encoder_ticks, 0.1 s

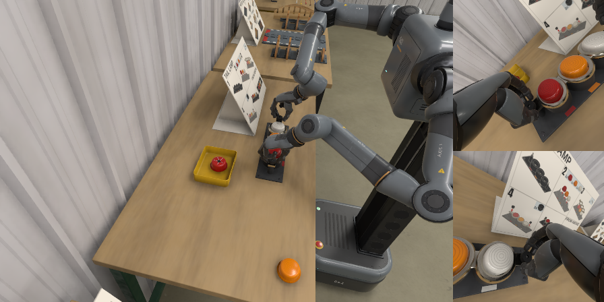R joints 81 41 -94 108 -131 87 -57, 468 -50 75, 0 0 -100, 86 -52 0, 26, tips 15 26 123, 25 68 124, 6 67 124, -13 41 61. L joints -4 53 -27 131 21 -65 39, 468 219 75, 0 0 -100, -98 19 0, 24, tips 20 -27 123, 25 -67 125, 6 -68 124, -13 -40 62. Torso joints 704. Base. Camera 487 960 767, 15 -72 -68, -97 -23 3
2974,2512,982,3277,554,3042,1399,26,15,26,123,25,68,124,6,67,124,-13,41,61,2002,2650,1741,3541,2282,1311,2493,24,20,-27,123,25,-67,125,6,-68,124,-13,-40,62,704,0,0,2048

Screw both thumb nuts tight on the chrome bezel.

2992,2568,952,3333,509,2927,1285,21,17,29,123,25,63,125,6,63,125,-14,40,66,2008,2567,1708,3530,2131,1200,2643,19,17,-33,122,25,-64,125,6,-64,123,-13,-41,67,704,0,0,2048
